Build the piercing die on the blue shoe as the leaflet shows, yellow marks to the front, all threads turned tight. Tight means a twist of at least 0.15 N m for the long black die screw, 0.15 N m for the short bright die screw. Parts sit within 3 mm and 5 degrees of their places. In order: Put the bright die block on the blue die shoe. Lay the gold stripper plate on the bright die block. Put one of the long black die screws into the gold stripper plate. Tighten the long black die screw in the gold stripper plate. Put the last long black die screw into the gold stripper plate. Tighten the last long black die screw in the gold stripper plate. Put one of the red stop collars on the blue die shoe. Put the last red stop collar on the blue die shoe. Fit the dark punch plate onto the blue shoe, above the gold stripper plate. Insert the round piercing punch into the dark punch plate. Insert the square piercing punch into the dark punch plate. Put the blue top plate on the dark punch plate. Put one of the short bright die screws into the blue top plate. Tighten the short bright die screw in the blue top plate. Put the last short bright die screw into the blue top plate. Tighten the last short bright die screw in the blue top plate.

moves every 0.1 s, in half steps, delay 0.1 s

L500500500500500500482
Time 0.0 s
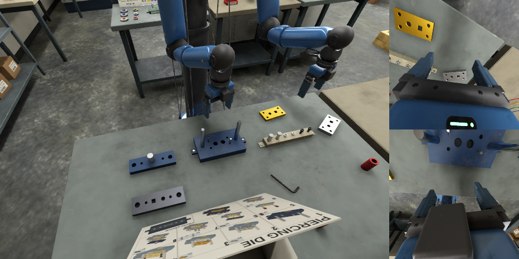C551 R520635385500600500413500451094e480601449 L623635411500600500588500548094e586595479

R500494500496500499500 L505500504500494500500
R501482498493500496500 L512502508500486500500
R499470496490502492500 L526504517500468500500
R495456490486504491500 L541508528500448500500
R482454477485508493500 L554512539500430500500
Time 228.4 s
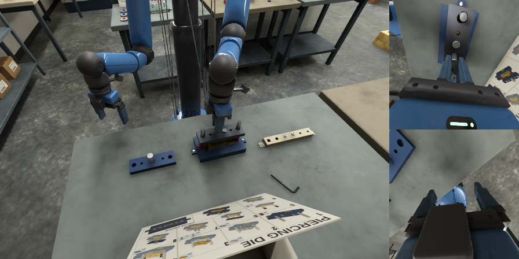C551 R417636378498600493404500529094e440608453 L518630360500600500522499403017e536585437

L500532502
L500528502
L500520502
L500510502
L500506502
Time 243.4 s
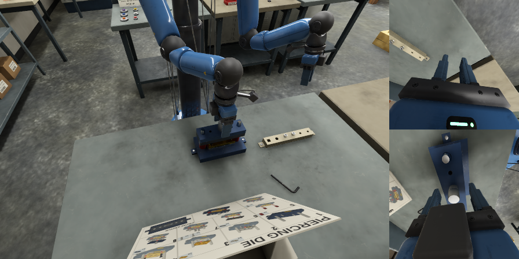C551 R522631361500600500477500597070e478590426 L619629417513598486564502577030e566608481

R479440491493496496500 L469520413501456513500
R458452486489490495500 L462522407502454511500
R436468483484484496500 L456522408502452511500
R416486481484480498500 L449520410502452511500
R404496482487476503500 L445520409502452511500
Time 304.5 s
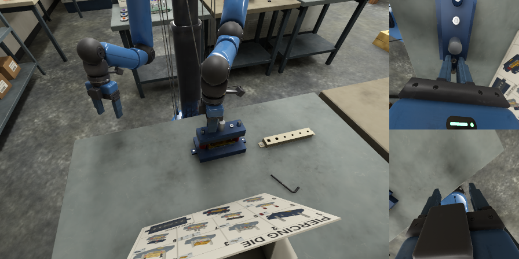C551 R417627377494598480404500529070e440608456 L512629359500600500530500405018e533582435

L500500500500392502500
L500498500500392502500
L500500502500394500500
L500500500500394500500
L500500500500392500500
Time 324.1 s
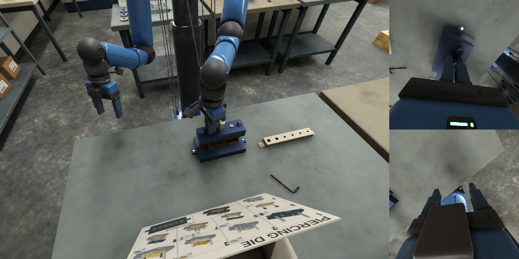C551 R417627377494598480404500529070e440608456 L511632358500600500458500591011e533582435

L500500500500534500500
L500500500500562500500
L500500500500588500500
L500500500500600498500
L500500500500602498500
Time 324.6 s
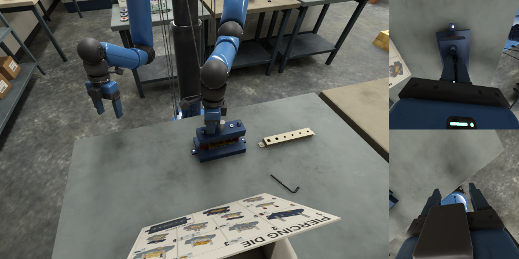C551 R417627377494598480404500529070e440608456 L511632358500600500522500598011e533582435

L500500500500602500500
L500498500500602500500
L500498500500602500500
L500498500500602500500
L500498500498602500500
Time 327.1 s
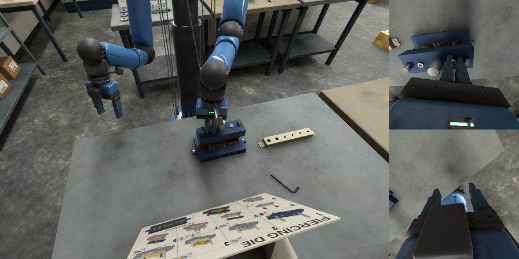C551 R417627377494598480404500529070e440608456 L512632358500600500400500508011e533582435

hold
L500498500498500500510
L500498500498500500507
hold
hold
hold
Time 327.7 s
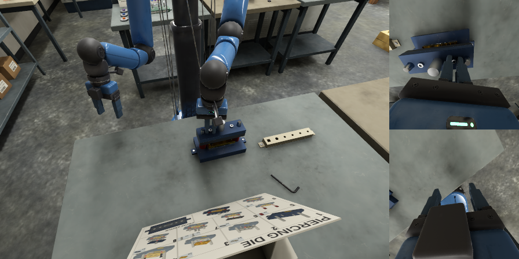C551 R417627377494598480404500529070e440608456 L512632358500600499400500508018e533582435

hold
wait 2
L501496502500490500500
L501488502502472500500
L504488501501442502500
L504494501500410502500
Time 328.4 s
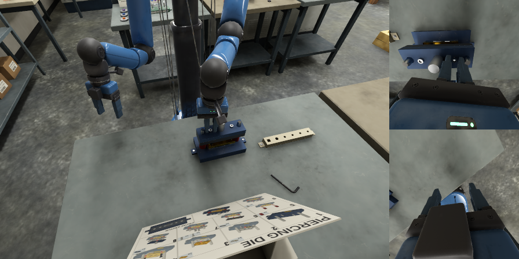C551 R417627377494598480404500529070e440608456 L512630358500600500401500484018e533582435

L503500503500392500500
L502498500500386500500
L500498500500384500500
L500500500500384500500
L500500502500384500500
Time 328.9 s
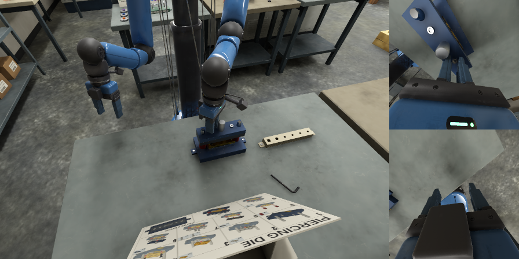C551 R417627377494598480404500529070e440608456 L512630358500600500467500406018e534582435

L500500502500384502500
L500500500500384502500
L500500500500386502500
L500498500502386500500
L500498500502384500500
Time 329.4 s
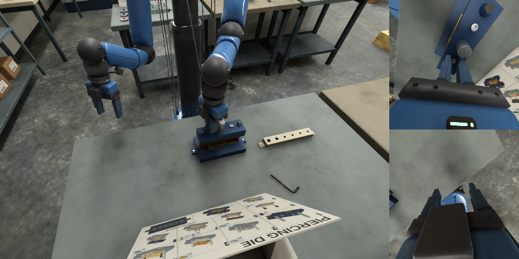C551 R417627377494598480404500529070e440608456 L512630359500600499561500421018e534583435

L500498500500384502500
L500500500500384502500
L500500500500384500500
L500500502500384500500
L500498502500386502500
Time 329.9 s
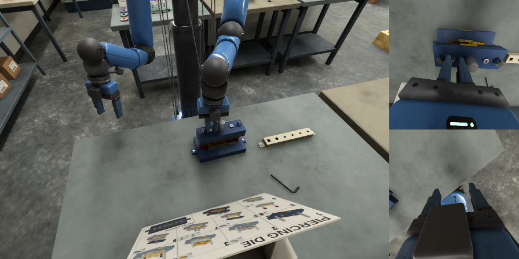C551 R417627377494598480404500529070e440608456 L512630359500600500595500531018e533582435

L500498500500386502500
L500500500500384500500
L500500500500384500500
L500500500500384502500
L498498500500384502500
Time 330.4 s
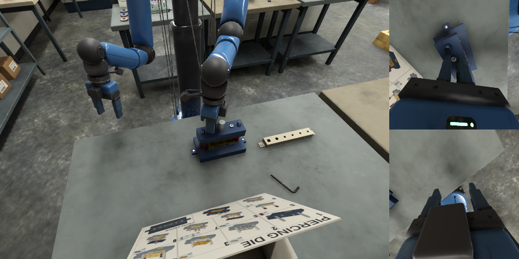C551 R417627377494598480404500529070e440608456 L512630358500600500514500599018e534582435

L496504499500400500500
L496510499500430500500
L498512501500460500500
L500506502500484500500
hold
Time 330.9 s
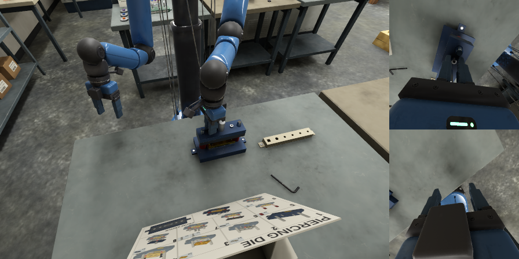C551 R417627377494598480404500529070e440608456 L512632358500600500458500591018e533582435

hold
L500500500
L500500500500500500482
hold
hold
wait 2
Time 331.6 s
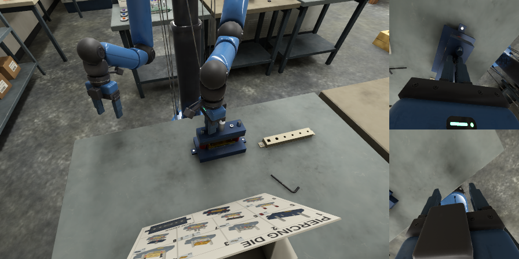C551 R417627377494598480404500529070e440608456 L512632358500600500458500591011e533582435

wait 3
L500498500500508500500
L500498500500522500500
L500498500500548500500
L500498500500578500500
L500498500500596500500
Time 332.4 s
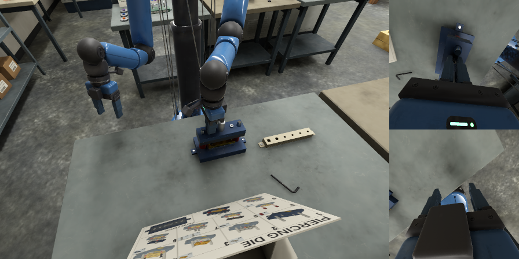C551 R417627377494598480404500529070e440608456 L512632358500600500484500599011e533582435

L500498500500602500500
L500498500500602500500
L500498500500602500500
L500498500500604500500
L500498500499604498500
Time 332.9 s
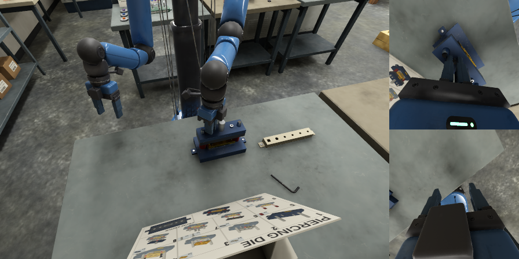C551 R417627377494598480404500529070e440608456 L512632358500600500566500575011e533582435

L500498500499602498500
L500498500500602500500
L500498500500602500500
L500498500500602500500
L500498500500602498500
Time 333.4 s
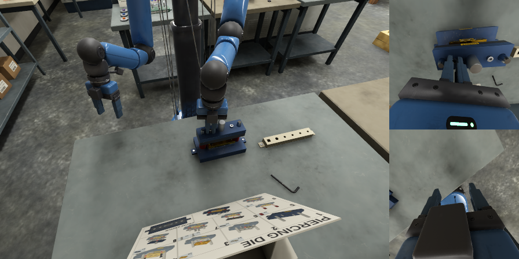C551 R417627377494598480404500529070e440608456 L512632358500600500597500477011e533582435

L500498500499602498500
L500498500498602500500
L500498500500602500500
L500498500500604498500
L500498500499604498500
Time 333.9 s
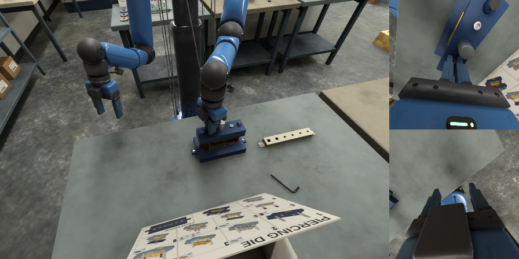C551 R417627377494598480404500529070e440608456 L511632358500600500544500410011e533582435

L500498500498604500500
L502498500500604500500
L502498500500604500500
L500498500500602500500
L500498500498602500500
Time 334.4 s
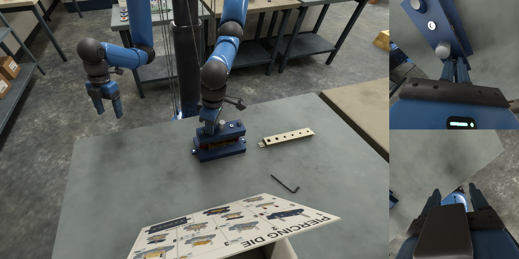C551 R417627377494598480404500529070e440608456 L512632358500600500441500419011e533582435

L500498500498604500500
L500500502500580498500
L500500502500538498500
L500500502500510500500
hold
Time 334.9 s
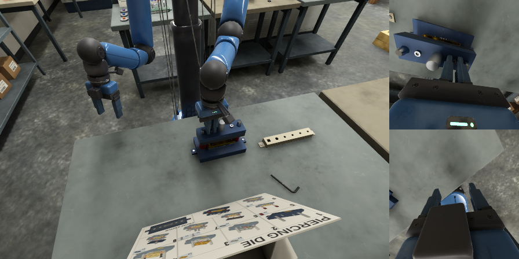C551 R417627377494598480404500529070e440608456 L512632358500600500404500472012e533582435

hold
L500500500500500500510
L500500500500500500506
hold
hold
hold
